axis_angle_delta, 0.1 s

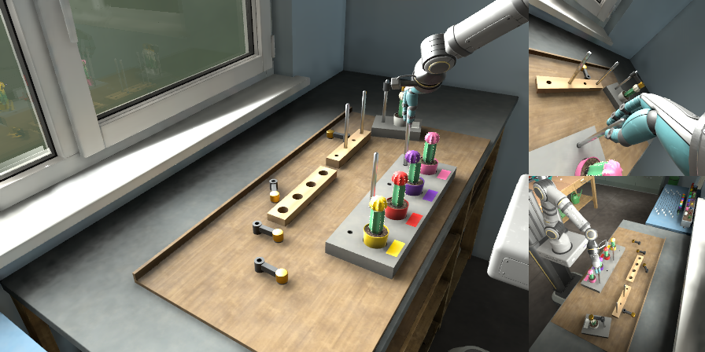R 440 -125 171, 0 0 -100, 50 -87 0, 2, tips 13 31 105, 20 48 106, 5 44 105. Base. Camera 149 877 615, 51 -69 -52, -82 -57 -5

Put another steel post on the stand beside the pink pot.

position: 0.0 -0.1 -0.2; gripper: 0.0; thumb: 0.1 0.5 -0.1; index: 0.0 -0.5 -0.2; middle: 0.0 -0.1 0.0
base: 0.0 0.0 0.0
